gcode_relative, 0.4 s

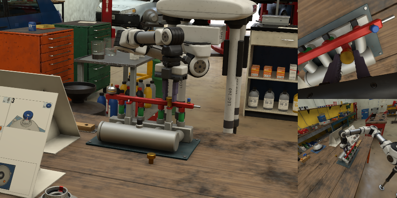R 708 13 178, 0 0 -100, 22 98 0, 26. Base. Camera 2263 427 575, -92 -29 -24, -31 95 4

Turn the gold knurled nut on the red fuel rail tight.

G91 G1 X-1.2 Y-0.9 Z-1.1 A0.0 B0.1 C-45.4 S0.5
